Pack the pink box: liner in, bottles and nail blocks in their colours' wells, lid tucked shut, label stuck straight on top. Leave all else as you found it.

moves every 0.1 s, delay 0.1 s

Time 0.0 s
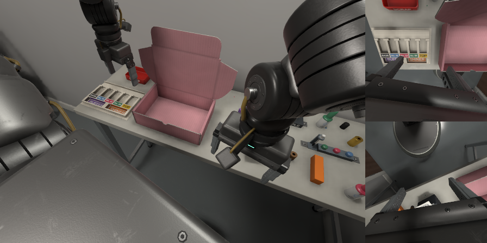C552 R533592292500600500419500558110e585494268 L449593374500600500581500442110e401505339 E536551

hold
R500499500 L500499500
R500496500e500496500 L500496500e500496500
R500491500e500491500 L500491500e500491500
R500486500e500486500 L500486499e500486500
R500482499e500482500 L500482499e500482500
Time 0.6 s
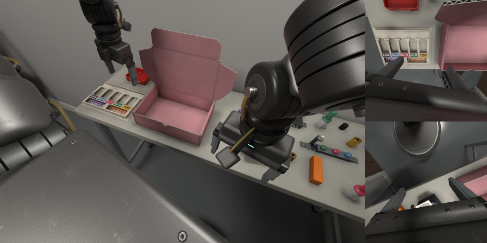C552 R533591292500600500419500558110e585495267 L448593374500600500581500442110e401506338 E536551

R500478499e500478500 L500478499e500478500
R500474500e500475499 L500474500e500475499
R500471500e501473497 L500470500e500473498
R500472500e501474497 L500471500e500474498
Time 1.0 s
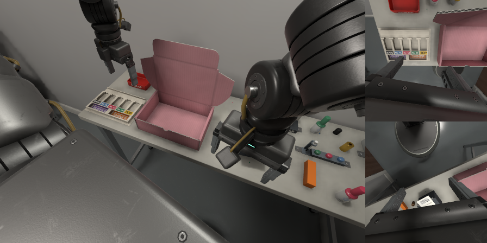C552 R533591292500600500419500558110e585495267 L448592374500600500581500442110e401506338 E536551

R500475499e500476499 L501475500e500476500
R501478500e500478501 L501478500e500478501
R501478500e500477501 L500478500e500477501
R500477500e500477500 L500477500e500477500
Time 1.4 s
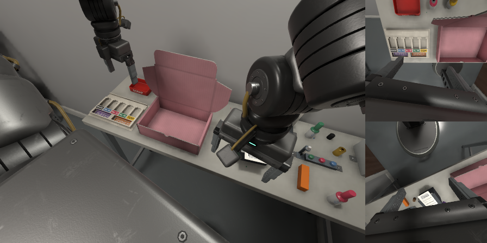C552 R533590292500600500419500558110e585494267 L449592374500600500581500442110e401505338 E536551

R500477499e500478500 L500477499e500477500
R500476499e500477500 L500476499e500477500
R500478500e500477501 L500478499e500477500
R500477500e500477500 L500477500e500477500
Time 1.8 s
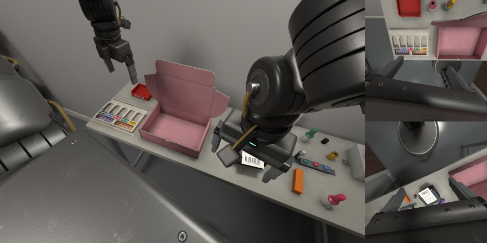C552 R533590292500600500419500558110e585493267 L449592374500600500581500442110e401504338 E536551

R500478500e500478500 L500478500e500477500
R500478500e500478500 L500478500e500478500
R500479500e500478500 L500478500e500478501
R500477500e500477500 L500476500e500477500
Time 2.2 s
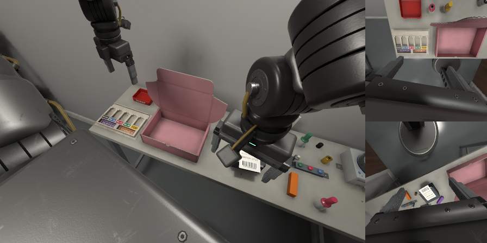C552 R533590292500600500419500558110e585493267 L448592374500600500581500442110e401504338 E536551

R500477499e500477500 L500477500e500478500
R500476500e500477500 L500477500e500477500
R501478499e500478501 L500479500e500478501
R500476500e500476500 L501476500e500476500
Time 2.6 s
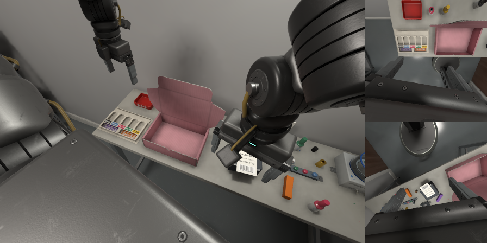C552 R533590292500600500419500558110e585494267 L448592374500600500581500442110e401505338 E536551

R500477500e500476500 L501476499e500476500
R500477500e500476500 L500476499e500476500
R500477499e500477500 L500476499e500477500
R500477499e500477500 L500477500e500477500
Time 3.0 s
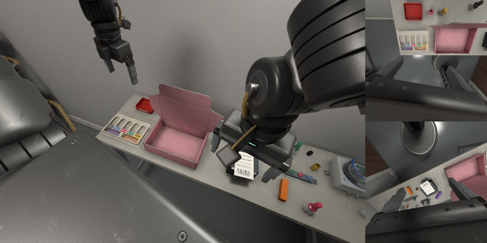C552 R533590292500600500419500558110e585494267 L448592374500600500581500442110e401505338 E536551

R500476500e500477500 L500476500e500477500
R501477500e500477500 L500477500e500477500
R500477500e500478500 L500477500e500477500
R500479500e500479501 L500479500e500478501
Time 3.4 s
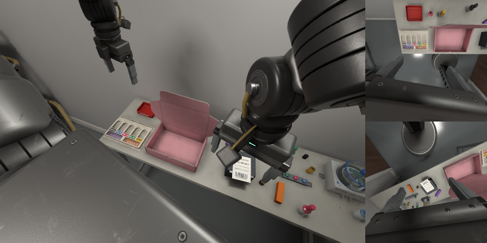C552 R533590292500600500419500558110e585494267 L449592374500600500581500442110e401505338 E536551

R500481500e500479502 L500481500e500479502
R501485500e500482503 L500485500e500482503
R500490500e500488502 L500490499e500488502
hold
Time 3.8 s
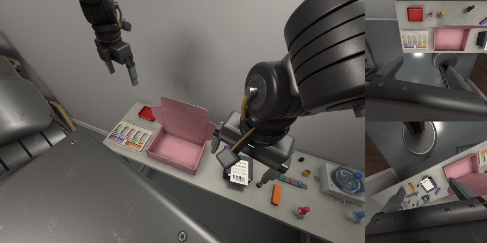C552 R533592292500600500419500558110e585495267 L448593374500600500581500442110e401506339 E536551

hold
hold
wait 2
E496501
E477507
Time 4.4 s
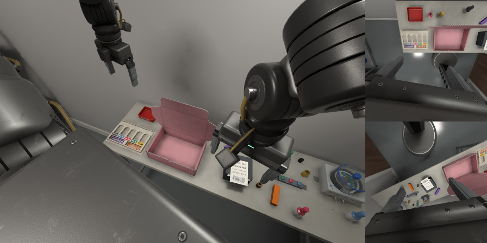C552 R533592292500600500419500558110e585494268 L448593374500600500581500442110e401505339 E536551

E449516
E426523
E422524
L501499500 E442518
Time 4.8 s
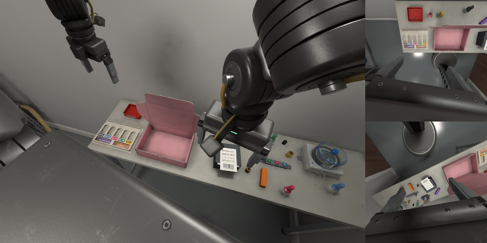C555 R520591298500600500409500540110e576493284 L421592361500600500591500459110e382504317 E524555

hold
hold
hold
hold
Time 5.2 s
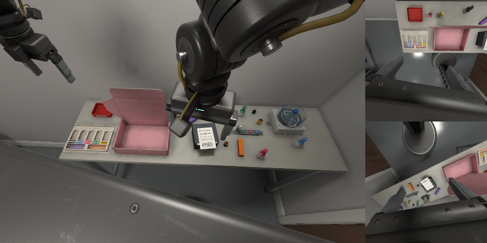C558 R510590300500600500403500526110e567493296 L402591348500600500597500474110e370503298 E515558

hold
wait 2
L499500502
L496501507502498498500
L490502516505495495500
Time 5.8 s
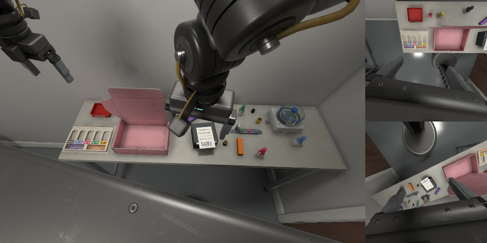C558 R510590300500600500403500526110e567492296 L402592348500600500597500474110e370503298 E515558

L482504526508492492500
L473507535511489490500
L462513540513486488500
L452518543514484488500
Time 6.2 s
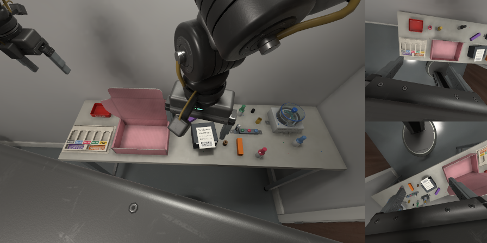C558 R510590300500600500403500526110e567492296 L394593359511599512599491485110e364511295 E515558

L441527541514481488500
L433538537513479490500e475566487
L429550528511478491500
L429563518509477492500
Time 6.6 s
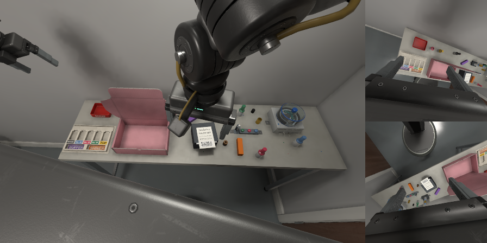C558 R510590300500600500403500526110e567493296 L371605374520592533597476508110e354531290 E515558

L434573508506478494500
L445581499502480496500
L454584491499481498500
L467581486498484498500e508556500
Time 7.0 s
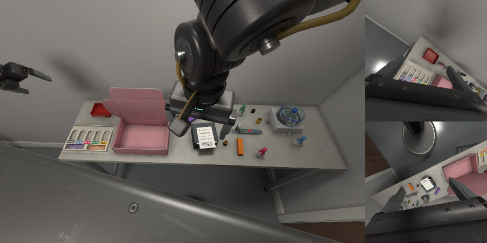C558 R510590300500600500403500526110e568493296 L347634376517588543589467532110e351559287 E515558

L477573483497487499500e510550500
L486561483496490500500e511540501
L492546486496492500500e510528500
L497529490
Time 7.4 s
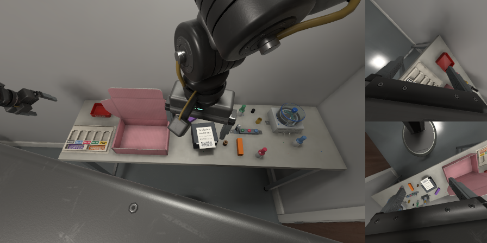C558 R510590300500600500403500526110e567493296 L338661370512590542581467548110e355578288 E515558

L499513495499498500500
hold
hold
hold
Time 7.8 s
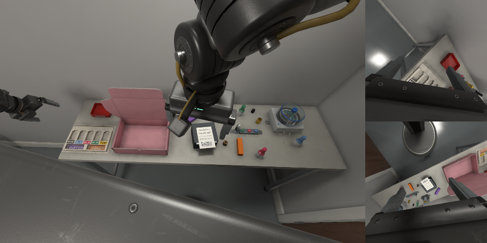C558 R510590300500600500403500526110e567492296 L338666368511591541580467551110e356583288 E515558

hold
B499500502
B497500509
B493500520
L499499498 B488500533
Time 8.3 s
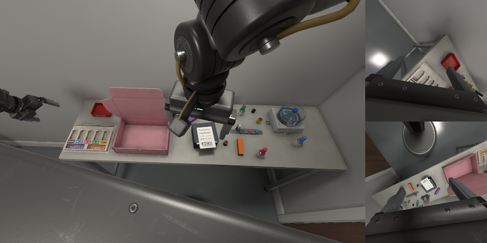C558 R510590300500600500403500526110e567492296 L338666368511591541580468551110e356583287 E515558

B483499545
L497499496 B480499555
B477499563
B474498570
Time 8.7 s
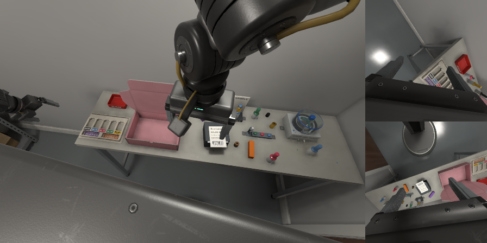C558 R510590300500600500403500526110e567492296 L337666368511591541580468551110e356582287 E515558

L501499499 B472498576
R500499498 L500499498 B471498578
B470498580
B471498580
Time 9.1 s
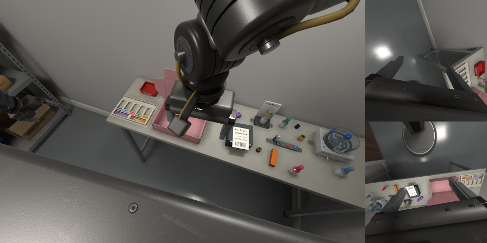C558 R510590300500600500403500526110e567492296 L337666367511591541580468551110e356582287 E515558

B471498579
B473498573
B475498568
B478498561
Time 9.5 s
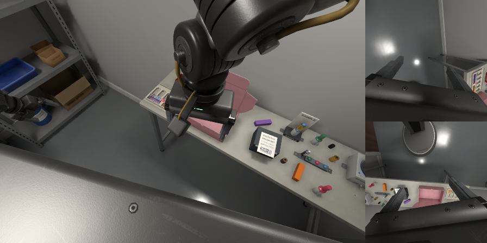C558 R510590300500600500403500526110e568492296 L337666368511591541580467551110e356582288 E515558

B481499550
L502500501 B485499540
L503499502 B489499529
R503501502 B494499518
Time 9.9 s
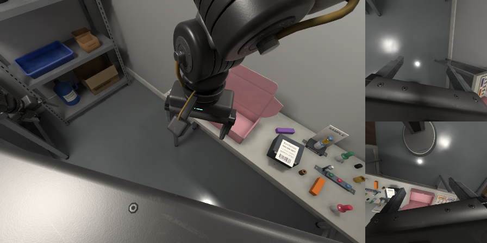C558 R510590301500600500403500526110e568492297 L338666368511590541580467550110e357582288 E515558

R503501502 L503500503 B499499508
L502500503 B506499509
B515500521
L500500501 B525500536
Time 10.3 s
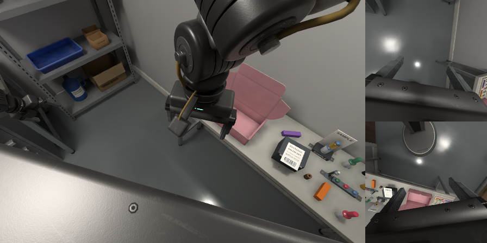C558 R510590301500600500403500526110e567493299 L338666369511591541580467551110e356583288 E515558

L498502500 B533501549
R498500503 B540502559
R498500502 L498502500 B547503569
B551503574
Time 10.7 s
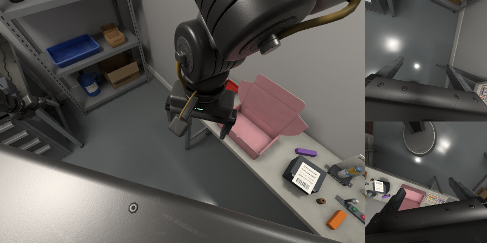C558 R510590301500600500403500526110e567493297 L337666368511591541580468551110e356582288 E515558

L500500500 B554504578
B558504583
L499500499 B558505583
B557505581
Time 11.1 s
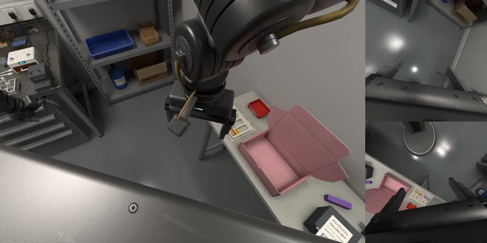C558 R510590301500600500403500526110e567492296 L337666368511591541580468551110e355582288 E515558

B554504577
L499500500 B550504568
B544503562
L501499499 B537503552
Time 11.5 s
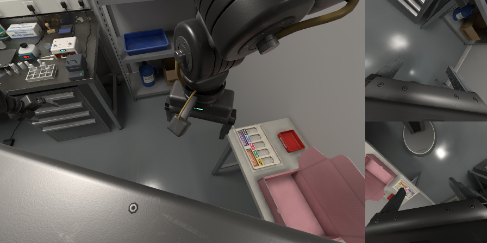C558 R510590300500600500403500526110e567492295 L337666367511591541580468551110e356582287 E515558

B529502539
L501499499 B521501528
R501499497 B512501514
R502499497 L502498500 B504501504
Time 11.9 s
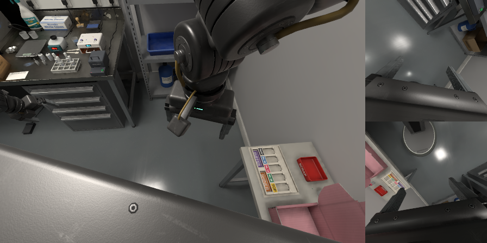C558 R510590300500600500403500526110e567492295 L337666367511591541580468551110e356582287 E515558

B500501494
B500501485
B501501476
L502500502 B501501467
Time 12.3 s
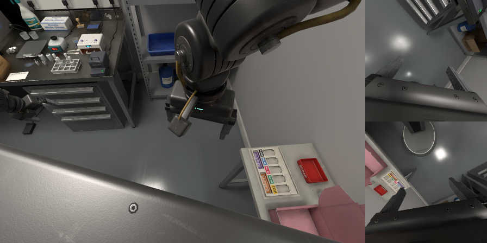C558 R510590301500600500403500526110e568492296 L338666368511591541580467551110e357583290 E515558

B500501459
R502501501 B501501451
L501499500 B501501444
B502501438
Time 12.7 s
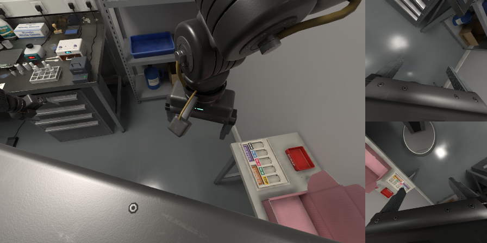C558 R510590300500600500403500526110e568492295 L338666368511591541580467551110e356583287 E515558

L502499500 B501501431
B502501427
R501500500 L501500501 B502501422
B502501420
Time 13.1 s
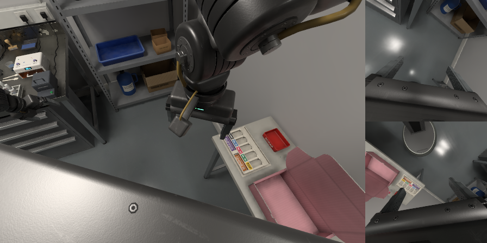C558 R510590300500600500403500526110e568493296 L338666368511591541580467551110e356583288 E515558

B502501415
B502501414
B503501413
L501499500 B503501414
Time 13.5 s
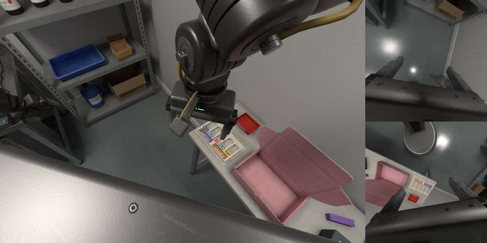C558 R510590300500600500403500526110e570492294 L338666369511591541580467551110e359583293 E515558

B503501414
B502501416
B502501419
B502501424
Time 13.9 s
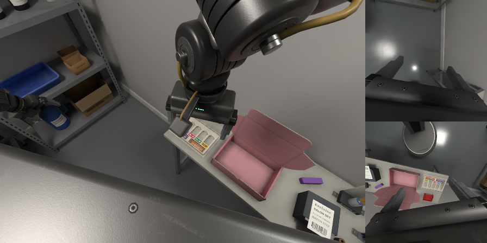C558 R510590300500600500403500526110e568492296 L338666369511591541580468551110e357583288 E515558

B503501428
L499500499 B503501433
L499500499 B502501439
B502501446
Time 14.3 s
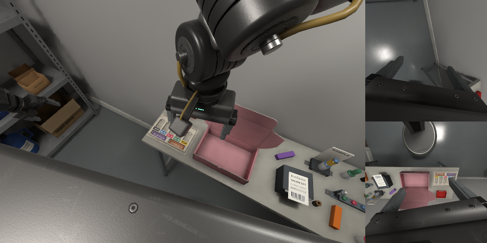C558 R510590300500600500403500526110e569492294 L338666369511591541580468551110e358583291 E515558

B502501454
L499499498 B502501462
B501502469
L499500499 B501502478
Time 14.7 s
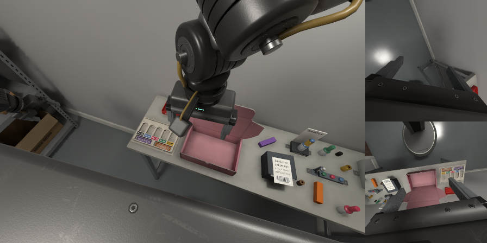C558 R510590300500600500403500526110e567492296 L338666368511591541580468551110e356583288 E515558

R499500500 L499500499 B501502487
L498500498
hold
R499499499
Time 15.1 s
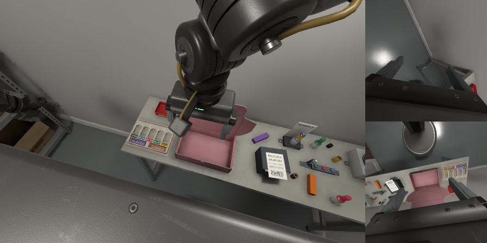C558 R510590300500600500403500526110e567493296 L338666368511591541580468551110e356583288 E515558

hold
hold
hold
R502501502501503500500 L509500499501502500500 B500500500
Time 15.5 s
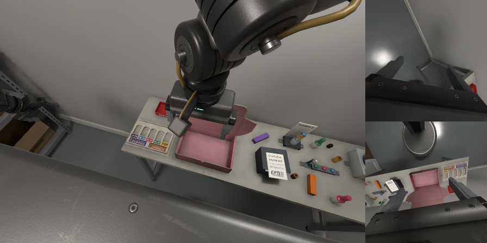C558 R510590300500600500403500526110e567492296 L338666368511591541580468551110e356583288 E515558

R504502506501508500500 L519501499503504500500
R507503510502514500500 L536501498505507500500
R510504514504520500500 L550501497507510499500
R514506518505527500500 L564501496509513500500
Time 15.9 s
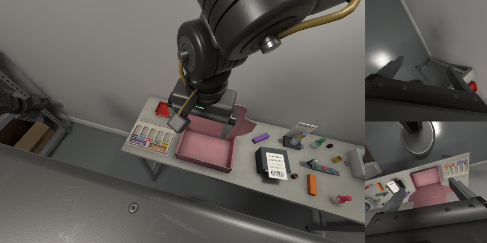C558 R511590302500600501406500535110e569493296 L344666368513589543582466546110e355583283 E515558

R517507521506532500500 L570502495509513500464
R519509525507535501500 L572505493509513501500
R520511529507535502500 L572509491509513502500
R520514534507535502500 L570515488508513503500
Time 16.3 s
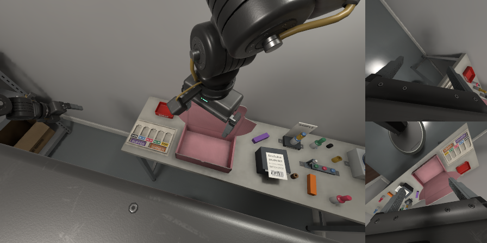C558 R517593311502600509428495569110e571495298 L370667366520584550589463527106e354588273 E515558

R520515541507535503500e508513508 L570518485507512504500
R521515548507535503500 L568520483507512505500
R522514554507535504500 L567520482506512505500
R523512556507534504500 L568518482505511506500
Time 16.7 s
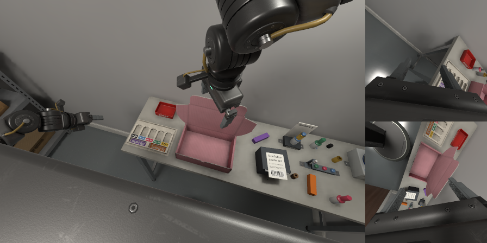C558 R525599326504599516468486594110e575501302 L397674360524580555594466508074e359600266 E515558

R522510555507532505500 L568516482504510507500
R520507547507527505500 L569511484504510508500
R517505537506522504500 L569506486503510509500
R512502526504515503500 L570501490502510510500e534533514
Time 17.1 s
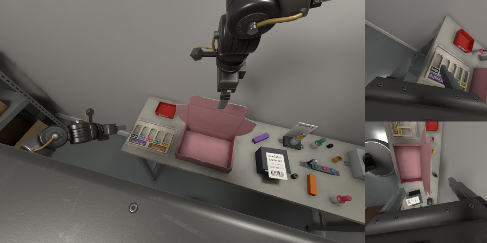C558 R534603347506597522512477597110e578509306 L424680353525579556597475492074e369614263 E515558

R508502517502510502500 L569500494500510511500e539532521
R504501509 L561504499499510512500
R501501503501502500500 L552510502498510512500
R500500500 L534515503498507510500
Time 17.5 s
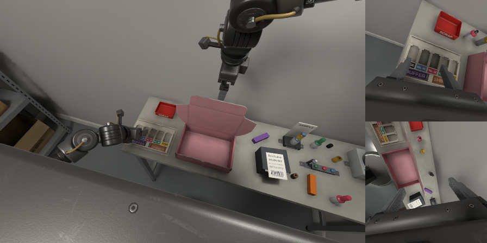C558 R537604355507597524528475593110e579512307 L450681351520582554597490479074e384627270 E515558

L519515503498505507500
L506510501499503504500
L501504500
hold
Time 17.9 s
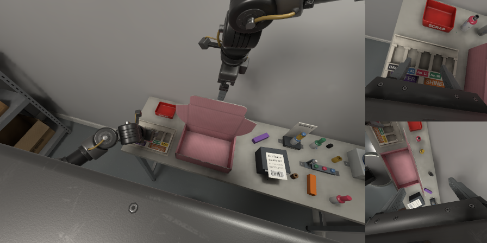C558 R537604355508597525528474592110e579512307 L460687352515585551596500471074e393632276 E515558

hold
hold
L500508501
L500516502
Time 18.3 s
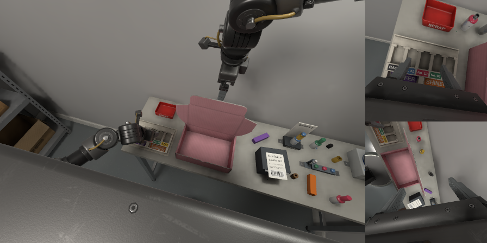C558 R537604355508597525528474592110e579512307 L460687352515585551596500471074e393632276 E515558

L500523503
L500524503
L501523503
L501519502
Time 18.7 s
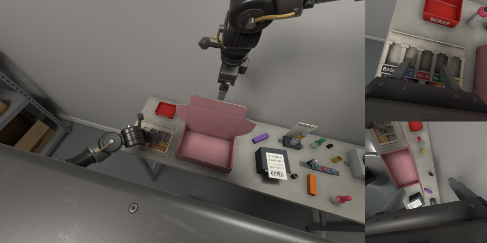C558 R537604355508597525528474592110e579512307 L460696353515585550596500471074e394633276 E515558

hold
L500504500
L500500500
L500500500500500500477
hold
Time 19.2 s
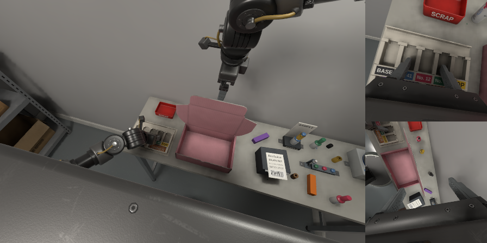C558 R537604355508597525528474592110e579512307 L460699354515585551596500471074e396634276 E515558

hold
hold
hold
hold
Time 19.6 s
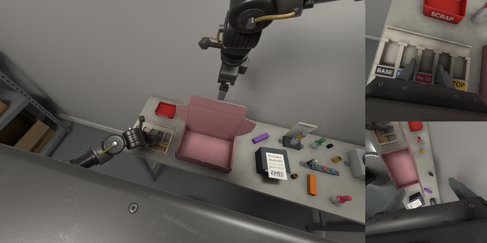C558 R537604355508597525528474592110e579512307 L460699354515585551596500471053e396634276 E515558

L500499500500499500497
hold
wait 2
R504503497501502502500 L500491500
R509506494502504504500 L500481499
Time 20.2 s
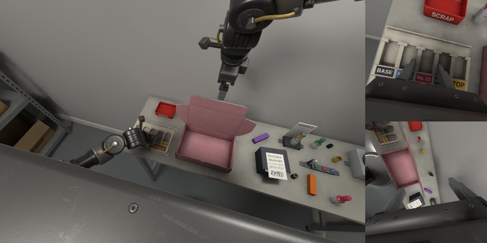C558 R537604355508597525528474592110e579512307 L460699354515585551596500472053e396634276 E515558

R519511488504508507500 L501467499501501500500
R527514484506512510500 L505458498501502500500e494496503
R537519478507518513500 L512449493503503500500e499499504
R545523474507522515500 L522446487504505500500e509505503
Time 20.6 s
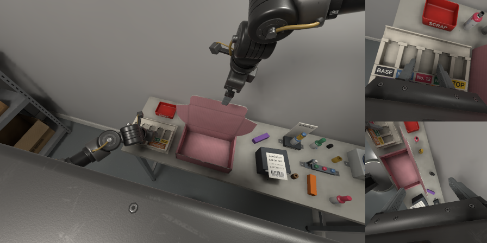C558 R544608351502596529539472588110e592515306 L461688353516584551596500471053e394633276 E515558

R550526471506525517500e570525474 L534451479505505500500
R552526469505527517460 L543459475505505500500
R551525469503527515460 L548470473504504500500e515502521
R547522471501525513460 L546480474504503500500e501484549
